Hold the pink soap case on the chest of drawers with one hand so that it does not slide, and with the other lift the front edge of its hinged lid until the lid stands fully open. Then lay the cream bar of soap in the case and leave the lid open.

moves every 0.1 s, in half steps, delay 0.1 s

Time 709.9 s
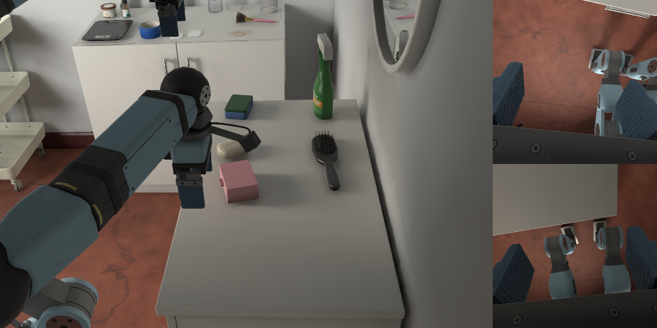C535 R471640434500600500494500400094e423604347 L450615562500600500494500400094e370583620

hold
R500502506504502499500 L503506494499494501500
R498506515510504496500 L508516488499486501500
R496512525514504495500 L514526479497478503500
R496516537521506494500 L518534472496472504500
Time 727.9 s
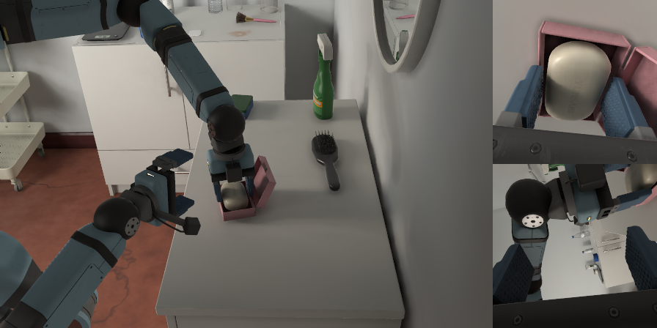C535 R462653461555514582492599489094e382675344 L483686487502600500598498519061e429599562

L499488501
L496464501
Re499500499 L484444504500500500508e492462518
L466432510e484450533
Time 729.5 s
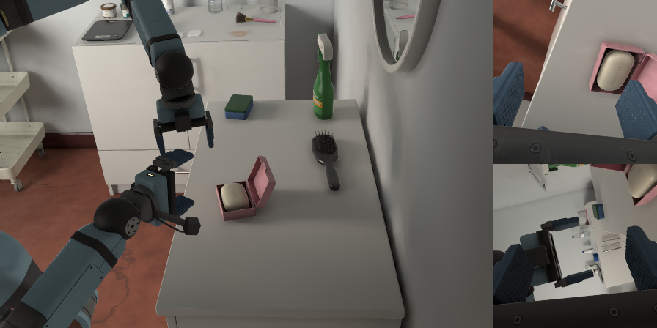C535 R462653461555514582492599489094e382676344 L459658495502600501598498519094e418582582

hold
hold
hold
hold
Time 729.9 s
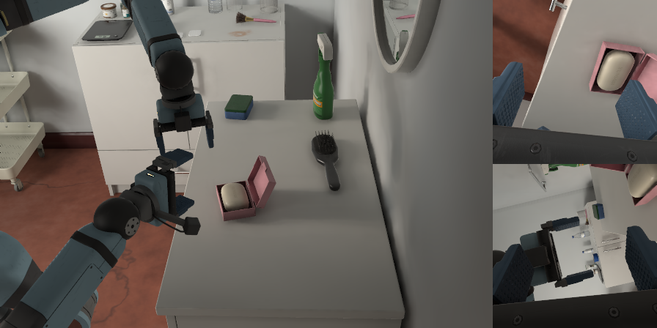C535 R462653461555514582492599489094e382676344 L459658495502600501598498519094e418582582

hold
hold
hold
hold
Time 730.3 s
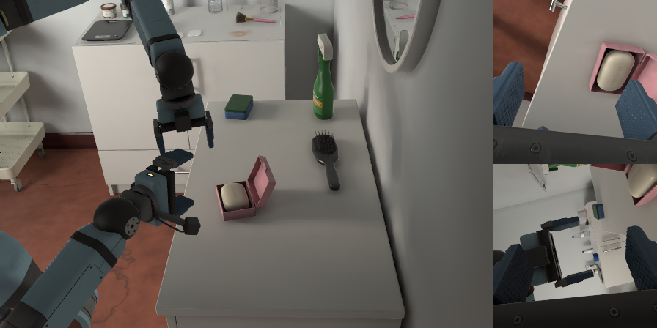C535 R462653461555514582492599489094e382676344 L459658495502600501598498519094e418582582

done
